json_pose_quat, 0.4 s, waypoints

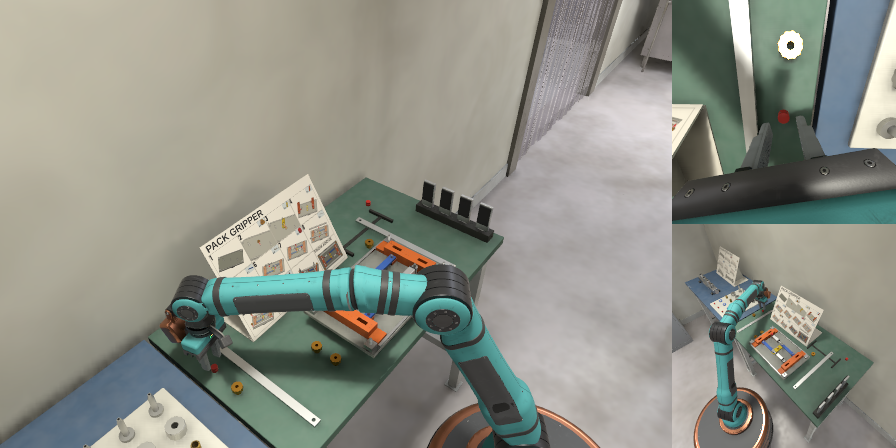R 743 450 47, -1 0 -100, -25 97 0, 34. Base. Camera -21 850 1130, 50 -59 -63, -77 -63 -2
{"arm": {"position": [0.743, 0.450, 0.047], "rotation": [0.003, 0.127, -0.992, 0.000], "gripper": 0.034}, "base": [0.000, 0.000, 0.000]}

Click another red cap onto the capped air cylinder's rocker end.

{"arm": {"position": [0.742, 0.450, 0.018], "rotation": [0.000, 0.127, -0.992, 0.000]}}
